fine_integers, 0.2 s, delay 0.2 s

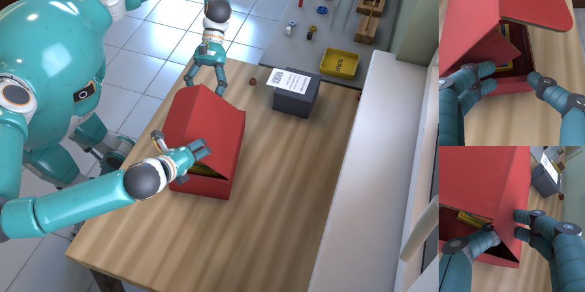R 558 -158 141, 14 84 -53, 66 32 68, 1, tips 0 -10 144, 12 8 144, -12 8 144. L 485 47 106, 10 -74 -66, -99 -4 -11, 36, tips 0 27 146, 12 -27 147, -12 -26 147. Base. Camera 845 -774 1000, -22 59 -78, 93 36 0
55821,-15840,14143,-10093,-23530,-13804,54,0,-974,14386,1151,796,14350,-1152,784,14361,48507,4679,10575,17443,-17666,8955,3630,0,2695,14560,1152,-2714,14674,-1151,-2576,14672,0,0,0

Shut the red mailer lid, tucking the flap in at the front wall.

55859,-15742,13740,-10101,-23543,-13686,0,0,1536,12876,1151,-1125,13413,-1152,-1139,13385,48739,6809,15622,17592,-17803,8768,5295,0,3381,14559,1151,-4004,14691,-1152,-3263,14672,4,-9,0
